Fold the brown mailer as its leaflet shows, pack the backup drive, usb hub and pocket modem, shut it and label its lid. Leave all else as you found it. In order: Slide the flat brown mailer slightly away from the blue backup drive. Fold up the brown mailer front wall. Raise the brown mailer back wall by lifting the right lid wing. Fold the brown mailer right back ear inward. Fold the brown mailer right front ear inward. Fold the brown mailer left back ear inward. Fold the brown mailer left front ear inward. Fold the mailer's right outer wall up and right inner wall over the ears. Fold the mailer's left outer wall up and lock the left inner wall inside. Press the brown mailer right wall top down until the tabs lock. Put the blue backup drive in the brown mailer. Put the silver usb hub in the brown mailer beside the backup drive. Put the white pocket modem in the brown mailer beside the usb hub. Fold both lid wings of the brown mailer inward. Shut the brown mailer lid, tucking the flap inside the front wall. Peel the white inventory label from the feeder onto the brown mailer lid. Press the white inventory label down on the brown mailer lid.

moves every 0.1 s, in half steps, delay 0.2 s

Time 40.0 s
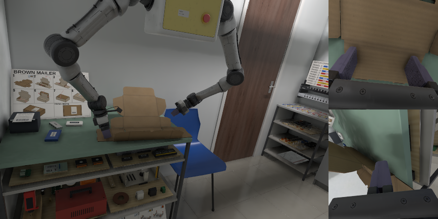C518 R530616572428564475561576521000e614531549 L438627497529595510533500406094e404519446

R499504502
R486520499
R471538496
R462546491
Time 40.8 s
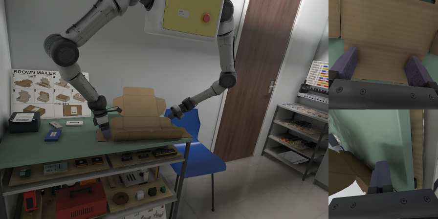C518 R521626570427564475560577522000e601538548 L438627497529595510534500406094e404519446

R506498465
R522488457499500494500
R524478458503500490500
R521472456510502483500
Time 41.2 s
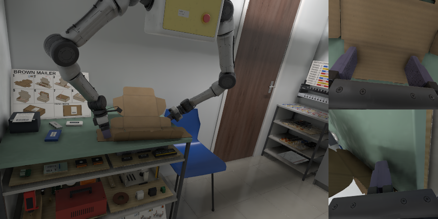C518 R520625562428565475562576521000e604537546 L438627497529595510534500406094e404519446

R517474448514504481500
R511476448519504482500e533490450
R506482452520506480500e515504406
R502486454521506478500e496510375
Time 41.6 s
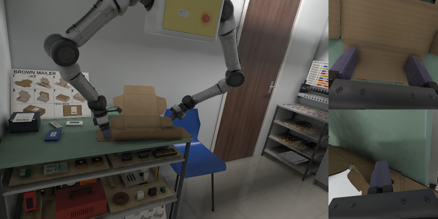C518 R524620553437576483571565527000e614533542 L438627497529595510534500406094e404519446

R494492451523506472500e471514351
R488496446526506465500
R475500446524506461500
R463502452519506462500
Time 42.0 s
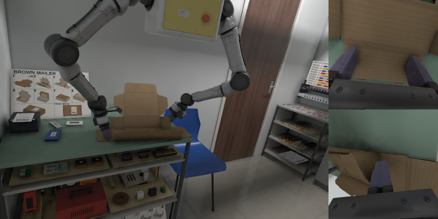C518 R522617542452588499582546533000e609535514 L438627497529595510534500406094e404519446

R452506464516506465500
R445510474517506470500
R440514493518504473500
R441514509515502476500
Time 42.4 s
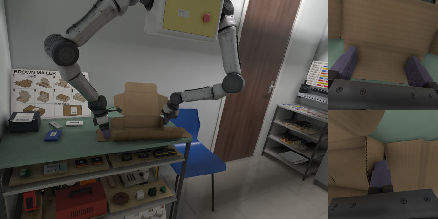C518 R512618534476596514592518534000e591538496 L438627497529595510534500406094e404519446

R447514528512502481500
R459512534507502488500
R476508525503502492500
hold
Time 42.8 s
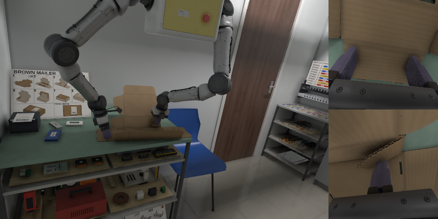C518 R502621538487597522594505533000e574540496 L438627497529595510534500406094e404519446

hold
hold
hold
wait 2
R504502501
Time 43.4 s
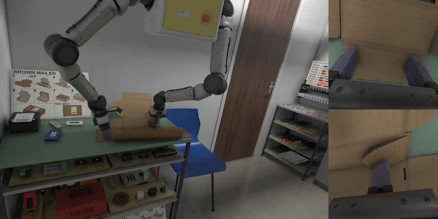C518 R501621539489597522594504533000e572541496 L438627497529595510534500406094e404519446

hold
R503502502
hold
hold
hold
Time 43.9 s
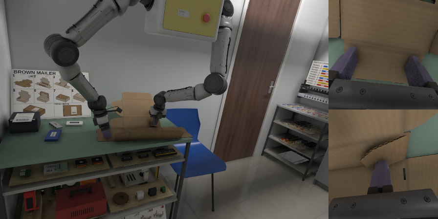C518 R501621540489597522594504533000e572541496 L438627497529595510534500406094e404519446

R520454480492500494500
R541412458484500488500e542480457
R565410433486500489500e563468442
R577436423493500492500e577458437
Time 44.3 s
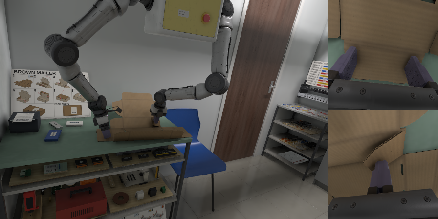C518 R505613535492598517594502533000e576539492 L438627497529595510534500406094e404519446

R590462410
R593478409501500498500
R592498407506500502500
R589516404510500503500
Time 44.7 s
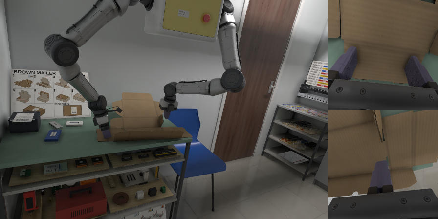C518 R521603518495599514594500533000e593528479 L438627497529595510534500406094e404519446

R585528403510500503500
R577536413510500503500e547448470
R555558446508500503500
R528578483
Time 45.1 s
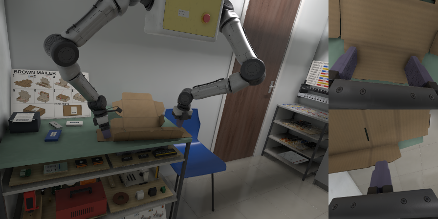C518 R538608499493598521595500533000e606516470 L438627497529595510534500406094e404519446

R504582518
R495566536498500499500
R492530554492500497500
R489496564488500496500
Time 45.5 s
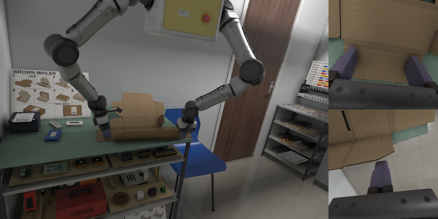C518 R541623500492597522594500533000e602521474 L438627497529595510534500406094e404519446

R480480567486500495500
R468484563484500495500e490536550
R452490554484500495500
R442494541485500494500
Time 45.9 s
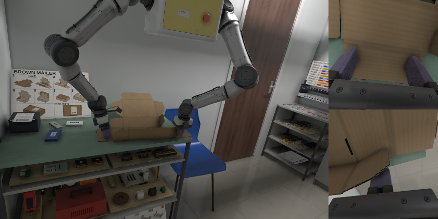C518 R537621512495599513595500533000e601528483 L438627497529595510534500406094e404519446

R430498523486500495500
R428502509486500495500
R435500487490500497500
R442496461494500498500
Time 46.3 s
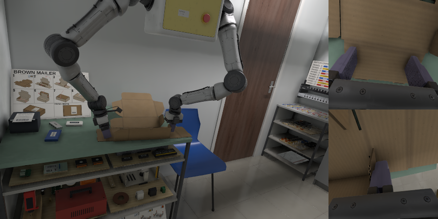C518 R524621518499600503595500533000e590535489 L438627497529595510534500406094e404519446

R457500440
R469506437
R487504458
hold
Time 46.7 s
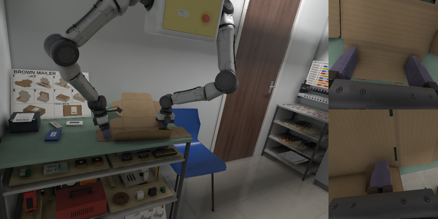C518 R513621507500600500594500533000e581535485 L438627497529595510534500406094e404519446

R503500500
R502498507
R500482530
R500460557e512510521
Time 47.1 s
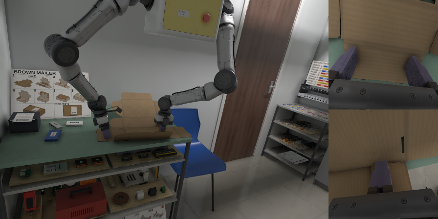C518 R513621506500600500594500533000e580534484 L438627497529595510534500406094e404519446

R505428566
R514404558500496500515
R529406544500480500500
R540426540500460500537
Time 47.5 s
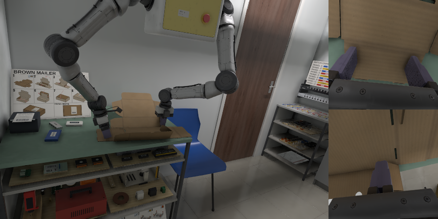C518 R513608517500600500594500534000e584535486 L438627497529595510534500406094e404519446

R549458532501442498500
R550484523501432498540
R551502518500428500540
R548506519499428502540
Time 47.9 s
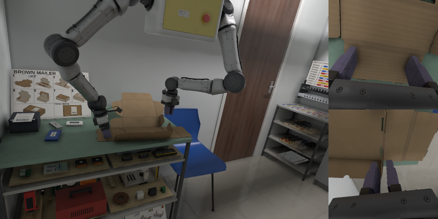C518 R522597524500600500576500565024e597535495 L438627497529595510534500406094e404519446

R540514517501428506538
R531524516502430514538
R522534514502432521500
R515540514501434526529
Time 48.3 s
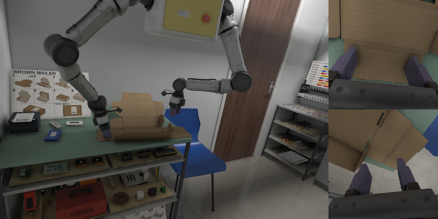C518 R530600527495600500534502594060e610534511 L438627497529595510534500406094e404519446

R510544513502434527500
R512546511502436527516
R511556508500446523500
R510568507500458517500
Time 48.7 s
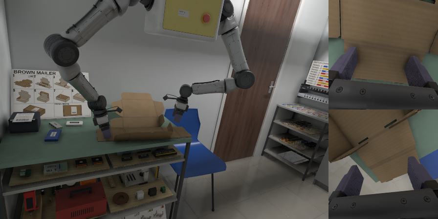C518 R532609530478597495486502599094e618532527 L438627497529595510534500406094e404519446

R504568505499476512500
R503562502
R502546501
R503532500
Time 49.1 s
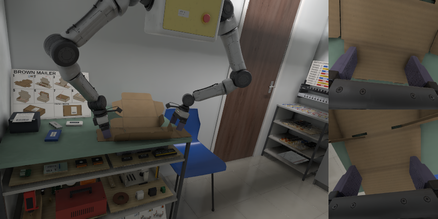C518 R533622531471595489467500594094e615533534 L438627497529595510534500406094e404519446

R502518501
R502512501
R502510501
R502514501
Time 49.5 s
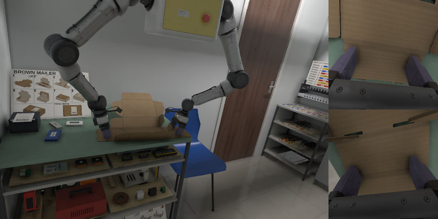C518 R533627530471595489467500594094e613534534 L438627497529595510534500406094e404519446

R502518501
R502522501
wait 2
L502504501501498498493
L500482503500496497460
